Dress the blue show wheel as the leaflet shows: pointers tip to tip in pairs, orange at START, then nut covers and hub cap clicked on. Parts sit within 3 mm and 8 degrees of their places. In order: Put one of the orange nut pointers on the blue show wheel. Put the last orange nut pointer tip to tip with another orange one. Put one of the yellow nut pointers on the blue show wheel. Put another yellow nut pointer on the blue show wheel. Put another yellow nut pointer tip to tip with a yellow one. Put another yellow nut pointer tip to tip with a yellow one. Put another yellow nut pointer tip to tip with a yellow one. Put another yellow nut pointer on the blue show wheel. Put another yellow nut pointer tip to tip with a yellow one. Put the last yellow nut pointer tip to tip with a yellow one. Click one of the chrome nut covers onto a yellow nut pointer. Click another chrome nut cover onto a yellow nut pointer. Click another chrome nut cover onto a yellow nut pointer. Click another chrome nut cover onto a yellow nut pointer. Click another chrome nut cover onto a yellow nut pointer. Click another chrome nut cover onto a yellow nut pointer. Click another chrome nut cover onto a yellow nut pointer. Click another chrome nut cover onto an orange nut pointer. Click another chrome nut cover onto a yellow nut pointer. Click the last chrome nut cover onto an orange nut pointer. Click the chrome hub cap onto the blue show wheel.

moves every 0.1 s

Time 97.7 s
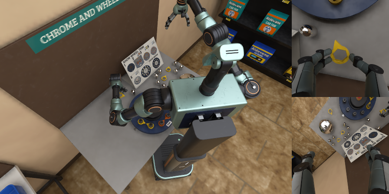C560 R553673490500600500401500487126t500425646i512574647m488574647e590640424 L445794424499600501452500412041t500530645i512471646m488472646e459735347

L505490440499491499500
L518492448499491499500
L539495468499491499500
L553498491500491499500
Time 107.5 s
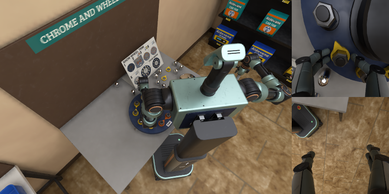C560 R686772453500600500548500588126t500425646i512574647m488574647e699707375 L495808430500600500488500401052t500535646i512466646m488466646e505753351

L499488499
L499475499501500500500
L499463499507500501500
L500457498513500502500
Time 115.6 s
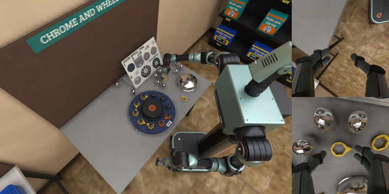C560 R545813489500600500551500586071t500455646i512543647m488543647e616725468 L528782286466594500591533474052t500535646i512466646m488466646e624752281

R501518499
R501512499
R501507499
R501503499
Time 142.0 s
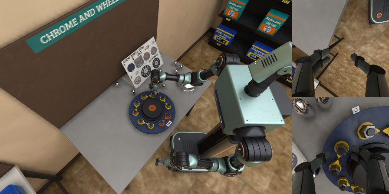C560 R517796436500600500552501414052t500465645i512534647m488535647e597746433 L528782286466594500591533474052t500535646i512466646m488466646e624752281

R508467530500510500500
R513487549499512499500
R517498559499514499500
R517499560500514500500
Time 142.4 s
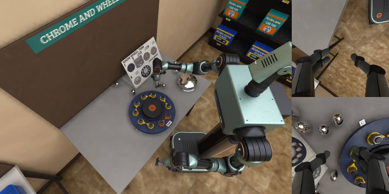C560 R522790457501600500535500406052t500465645i512534647m488535647e601738451 L528782286466594500591533474052t500535646i512466646m488466646e624752281

R516499558500513500500
R516498558500513501500
R516498558500513501500
R516498558500513500500
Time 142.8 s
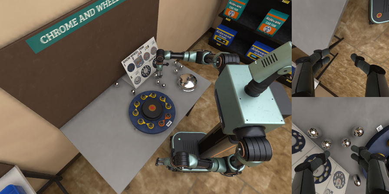C560 R529790482500600500516500401052t500465645i512534647m488535647e607725467 L528782286466594500591533474052t500535646i512466646m488466646e624752281

R516498557500513500500
R516500554501513500500
R514504546501511500500
R511509536501509500500
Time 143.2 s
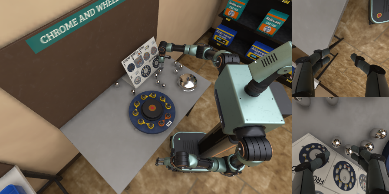C560 R535792505500600499498499400052t500465645i512534647m488535647e607717473 L528781286465594500591533474052t500535646i512466646m488466646e624752281

R506513519501506500500
R502515505501504500500
R501509499
R501502499
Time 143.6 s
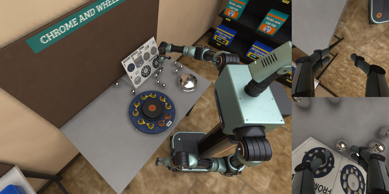C560 R536797508500600500493500400052t500465645i512534647m488535647e604719471 L528782286466594500591533474052t500535646i512466646m488466646e624752281

hold
hold
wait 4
R501498498
hold
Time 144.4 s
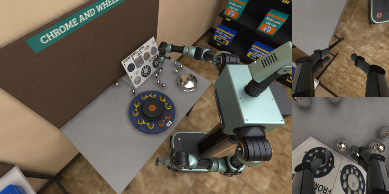C560 R536797508500600500493500400052t500465645i512534647m488535647e604719471 L528782286466594500591533474052t500535646i512466646m488466646e624752281

hold
R501498499
hold
R500499499500499500500
R499502497500493500500
R498507495500488501500
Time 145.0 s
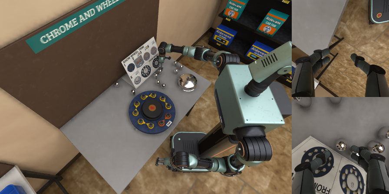C560 R535797507500600500497500400052t500465645i512534647m488535647e603720471 L528782286466594500591533474052t500535646i512466646m488466646e624752281

R499515496500490501500
R500523498
R501529499500499500500
R501530499
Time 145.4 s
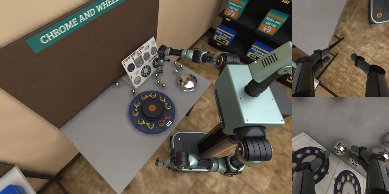C560 R535807507500600500506500400052t500465645i512534647m488535647e599724467 L528782286466594500591533474052t500535646i512466646m488466646e624752281

R501523499
R501513499t500504501i500496500m500496500
R501505499t500507501i500493500m500492500
Rt500507499i500494499m500494499
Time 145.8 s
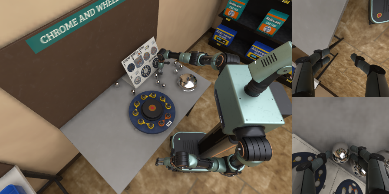C560 R535814507500600500506500400046t500468646i512532647m488532647e595726463 L528782286466594500591533474052t500535646i512466646m488466646e624752281

Rt500503500i500497500m500497500
Rt500505500i500495500m500495500
Rt500500501i500500501
Rt500504499i500497499m500497499
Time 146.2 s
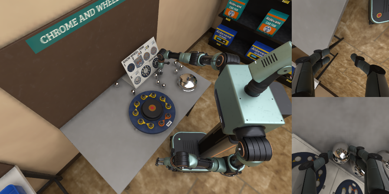C560 R535814507500600500507500400039t500472646i512529647m488527647e595726463 L528782286466594500591533474052t500535646i512466646m488466646e624752281

Rt500514495i500489497m500491497
R501497499t500518494i500487496m500489497
R501487499500499500500t500516495
R501475498500497500500t500516495i500487497m500488497
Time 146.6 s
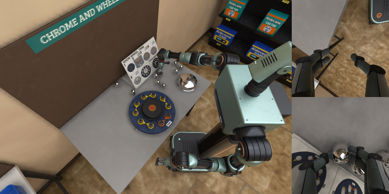C560 R535813507500600500507500400036t500474645i512528646m488526646e596726464 L528782286466594500591533474052t500535646i512466646m488466646e624752281

R501461490500494500500
R502454480500490500500t500517494i500485496m500487496
R503457465500488500500t500516495i500486497m500488497
R503464451499488500500t500518494i500485496m500486496
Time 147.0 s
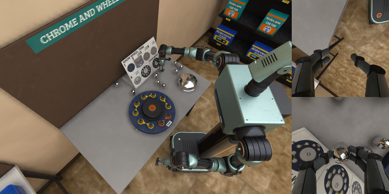C560 R535796499500600501520501402036t500474645i512527646m488526646e609719472 L528781286466594500591533474052t500535646i512466646m488466646e624752281

R502476443499488500500t500520493i500483495m500485496
R502485439499487500500t500521493m500484496
R502492438499487499500
R502496437499487500500m500485496
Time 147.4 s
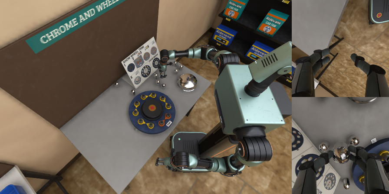C560 R536789474500600501538500407035t500474645i512527646m488526646e615720472 L528782286466594500591533474052t500535646i512466646m488466646e624752281

R502498437499488500500t500518494i500485496m500486496
R503499437500488500500t500513496i500488497m500490497
R503499438500488500500
R502500438500488500500
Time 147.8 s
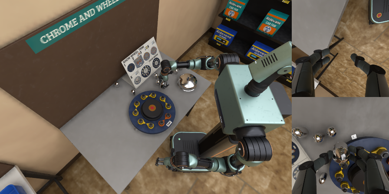C560 R537789447500600500554500416036t500474645i512527646m488526646e615736457 L528782286466594500591533474052t500535646i512466646m488466646e624752282

R502500446500489500500t500514496
R502501455500491500500
R502504469500494499500
R501508483499496499500
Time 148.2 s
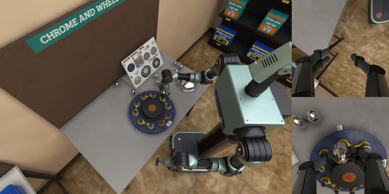C560 R537790428500600501565500424036t500474645i512527646m488526646e614748435 L528782286466594500591533474052t500535646i512466646m488466646e624752282

R501506493
hold
hold
hold
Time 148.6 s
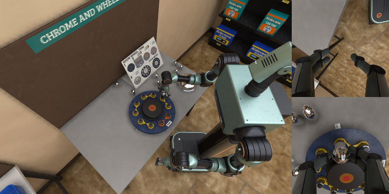C560 R537791426500600500566499425036t500474645i512527646m488526646e614749432 L528782286466594500591533474052t500535646i512466646m488466646e624752281

hold
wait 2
R501500501
hold
hold
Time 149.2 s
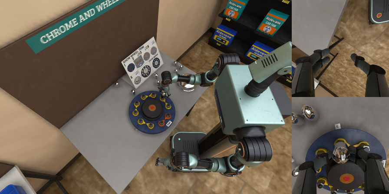C560 R537792426500600500566499425036t500474645i512527646m488526646e614749433 L528782286466594500591533474052t500535646i512466646m488466646e624752281

R501499500
hold
R501500500
R501507500
R500514499
R500516499
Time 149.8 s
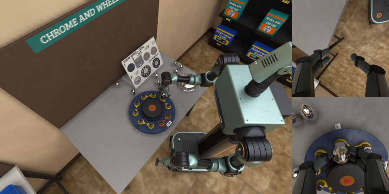C560 R537795426500600499566499425036t500474645i512527646m488526646e615749432 L528782286466594500591533474052t500535646i512466646m488466646e624752281

R501514499501500501500
R501513500
R501514500
R501514500
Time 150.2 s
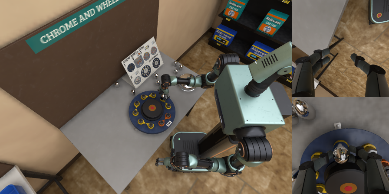C560 R537801426500600500566500425036t500474645i512527646m488526646e616750429 L528782286466594500591533474052t500535646i512466646m488466646e624752281

R501513500
R502511500t500517495i500486497m500488498
Rt500520493i500484496m500485496
R502502501t500523491i500482495m500483495
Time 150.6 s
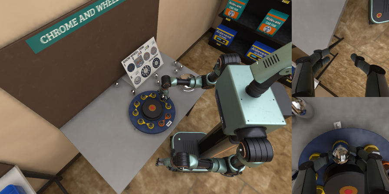C560 R537803426499600500566501425035t500474645i512527646m488525646e616750428 L529782286465594500590534474052t500535646i512466646m488466646e624752281

R502495501
R501494501
hold
R502494500
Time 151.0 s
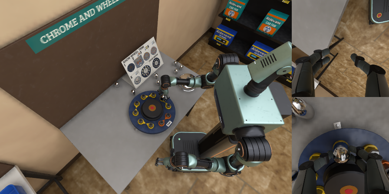C560 R537802426500600500566500425035t500474645i512527646m488526646e616750429 L528782286466594500591533474052t500535646i512466646m488466646e623752281

hold
Rt500518494i500485496m500486496
R501494500500500500500t500507498i500494499m500495499
Rt500499500i500501500m500501500
Rt500498500i500502500m500502500
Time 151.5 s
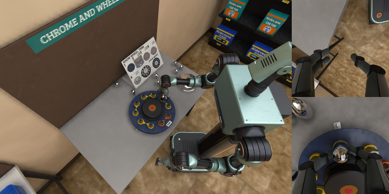C560 R537802426500600500566500425038t500473645i512528646m488527646e616750429 L528782286466594500591533474052t500535646i512466646m488466646e624752281

Rt500497500i500503500m500503500
Rt500497500i500504500m500503500
Rt500494500i500505500m500506500
Rm500505500
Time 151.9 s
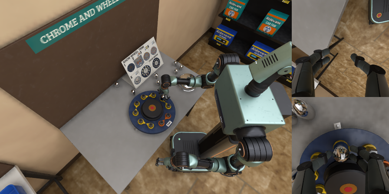C560 R537801426500600500566500425046t500469645i512532646m488531646e616750429 L528782286466594500591533474052t500535646i512466646m488466646e624752281

Rt500496500
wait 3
R501499500
hold
R501498500
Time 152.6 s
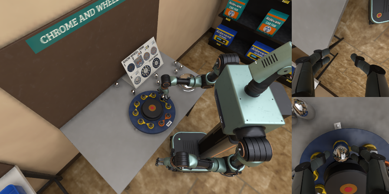C560 R537801426500600500566500425052t500465645i512534646m488534646e616750429 L528782286466594500591533474052t500535646i512466646m488466646e624752281

R501490500
R501481500
R501473500
R501469500
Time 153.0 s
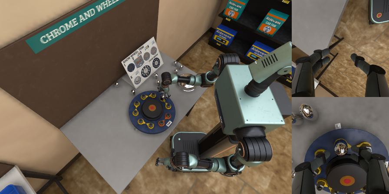C560 R537792426500600500566500425052t500465645i512534646m488534646e615749432 L528782286466594500591533474052t500535646i512466646m488466646e624752281

R501473500
R501480500
R501489500
hold
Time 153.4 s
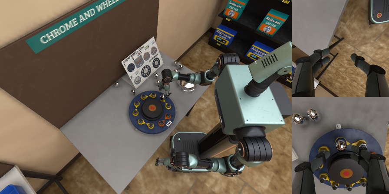C560 R537785426500600500566500425052t500465645i512534646m488534646e613748434 L528782286466594500591533474052t500535646i512466646m488466646e624752281

hold
R501499499
hold
B498493491
B493482475
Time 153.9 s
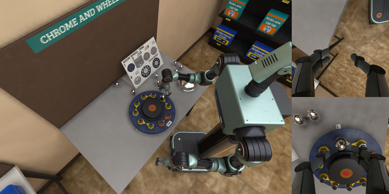C560 R538785427500600500565500424052t500465645i512534646m488534646e614748435 L528782287466594501590533473052t500535646i512466646m488466646e623752282

B490474463
B490474464
B494482476
hold
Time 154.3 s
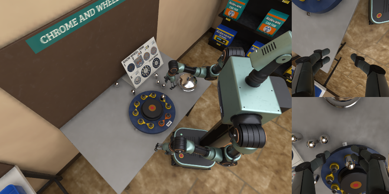C560 R551786448500600499558500418052t500465645i512534646m488534646e627748447 L528781310465594503587533464052t500535646i512466646m488466646e621752294

hold
hold
hold
hold
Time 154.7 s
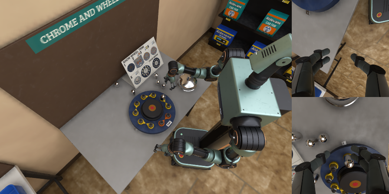C560 R549785444500600501558500418052t500465645i512534646m488534646e626748446 L526782306466594504587533464052t500535646i512466646m488466646e621752293

hold
hold
hold
hold
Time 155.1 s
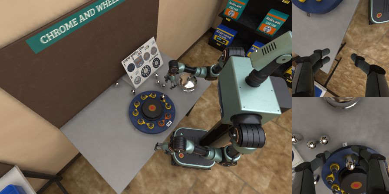C560 R550785447500600500558500418052t500465645i512534646m488534646e627748447 L527781308466594504587533464052t500535646i512466646m488466646e621752293

hold
R505500512500504500500
R509501527500508500500
R513501544500513500500
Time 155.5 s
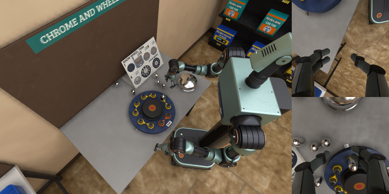C560 R552786451500600500553500415052t500465645i512534646m488534646e629745454 L527782308466594504587533464052t500535646i512466646m488466646e621752293

R516502555500517501500
R518502560500519500500
R519502561500520500500
R518501560500520501500
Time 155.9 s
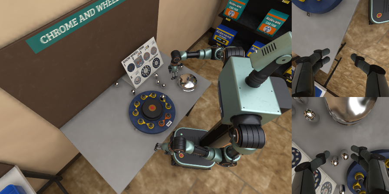C560 R559787477501600500528500404052t500465645i512534646m488534646e637722481 L527782308466594504587533464052t500535646i512466646m488466646e621752293

R518501560500520501500
R518501562500520500500
R518502562500520500500
R517504560500519501500
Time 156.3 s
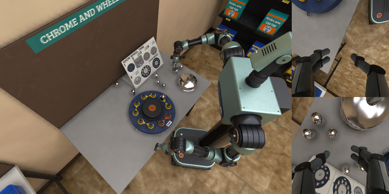C560 R566788503500600500498500400052t500465645i512534646m488534646e638698494 L527782308466594504587533464052t500535646i512466646m488466646e621752293

R517505559500519501500
R516508554501517500500
R514511543501514500500
R509515526500510500500
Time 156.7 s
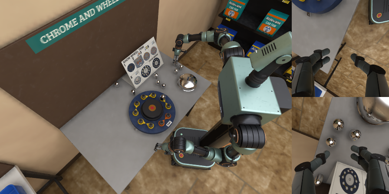C560 R572792526500600500473500404052t500465645i512534646m488534646e637700494 L527781308466594504587533464052t500535646i512466646m488466646e621752293

R505516512501506500500
R502510502
hold
hold
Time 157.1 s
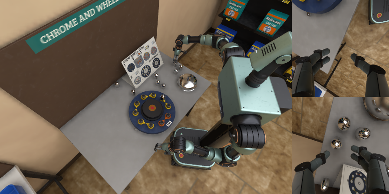C560 R573797530500600500468500405052t500465645i512534646m488534646e636707491 L527782308466594504587533464052t500535646i512466646m488466646e621752293

R501499499500500500500
hold
hold
R503508503
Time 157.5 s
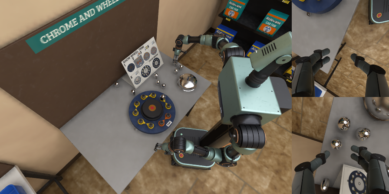C560 R574797530500600500468500405052t500465645i512534646m488534646e636707491 L527782308466594504587533464052t500535646i512466646m488466646e621752293

R506519507
R506526506
R504528505
R502524502
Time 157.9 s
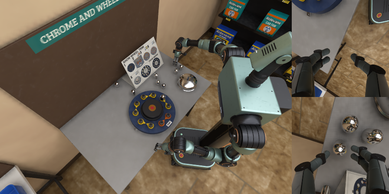C560 R575808533500600499468499405052t500465645i512534646m488534646e631717486 L527782308466594504587533464052t500535646i512466646m488466646e621752293

R501519499
R501512498
R501507499t500504500i500496500m500496500
Rt500508500i500493500m500493500
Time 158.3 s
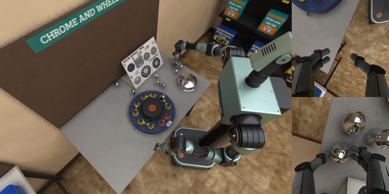C560 R576814533500600500468500405051t500466645i512534646m488534646e627721483 L527782308466594504587533464052t500535646i512466646m488466646e621752293

R501500499t500507499i500495499m500495499
Rt500502500i500498500m500498500
Rt500504500i500496500m500496500
Rt500499501m500501501
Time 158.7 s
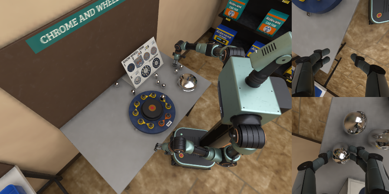C560 R576815533500600500468500405040t500471645i512528646m488529646e627721483 L527782308466594504587533464052t500535646i512466646m488466646e621752293

Ri500496500
Rt500508498i500495499m500494499
Rt500520494i500488497m500486496
Rt500524491i500484495m500482495
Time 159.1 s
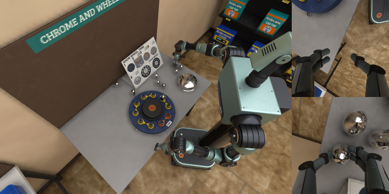C560 R576815533500600500468500405036t500474645i512527646m488528646e627721483 L527782308466594504587533464052t500535646i512466646m488466646e621752293

R500496499t500518494i500487496m500486496
R500486499t500518494i500485496m500485496
R499473498500499500500
R495458490500498500500
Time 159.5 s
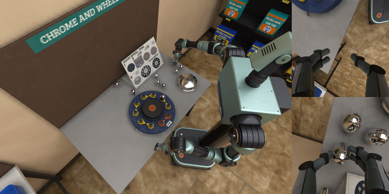C560 R575807533500600500469500405036t500474645i512527646m488528646e630718485 L527782308466594504587533464052t500535646i512466646m488466646e621752293

R489451479500497500500
R481455464500496499500t500519494i500484496m500484496
R474466452499496499500t500521492i500483495m500482495
R470479447499496500500t500522492i500482495m500481495
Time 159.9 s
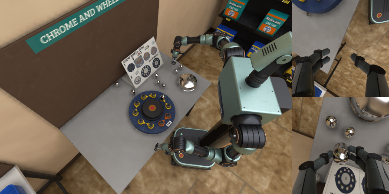C560 R566791517501600501474501403036t500474645i512527646m488527646e636705492 L527782308466594504587533464052t500535646i512466646m488466646e621752293

R468487444499496501500m500482495
R468494443499496500500
R467497443500496500500
R467498444500496500500
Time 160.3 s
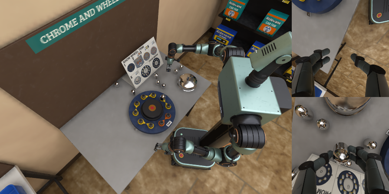C560 R551789493500600500480500402036t500474645i512526646m488527646e631721483 L527781308466594504587533464052t500535646i512466646m488466646e621752293

R468498444500496500500
R467499442500496500500
R467499442500496500500
R468499444500497500500
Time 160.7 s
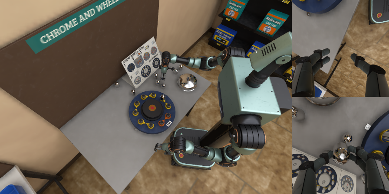C560 R537789469500600500486500401036t500474645i512526646m488527646e617739463 L527782308466594504587533464052t500535646i512466646m488466646e621752293

R467499443500497500500t500521493i500483495m500483495
R468499443500496500500
R469499446500496501500
R472500451500497501500
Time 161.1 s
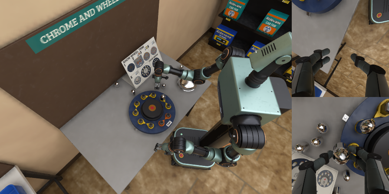C560 R523789445500600500491500400036t500474645i512526646m488527646e602747438 L527782308466594504587533464052t500535646i512466646m488466646e621752293

R477501459501497500500
R485505472
R492508485500499500500
R498506495
